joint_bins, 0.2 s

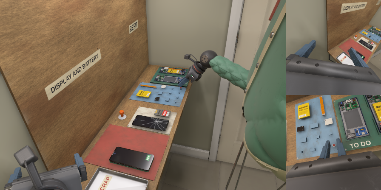R joints -22 13 36 113 45 -66 146, 476 -610 35, 64 5 -76, 8 -100 0, 21. L joints -17 9 13 140 56 -68 136, 534 235 282, 71 -59 -38, -67 -73 -13, 110. Torso joints 930. Base. Camera 192 428 665, 38 -75 -55, -91 -42 -6

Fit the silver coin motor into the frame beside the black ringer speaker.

128 127 128 128 127 128 128 49 128 128 128 128 128 128 128 255 128 128 128 128
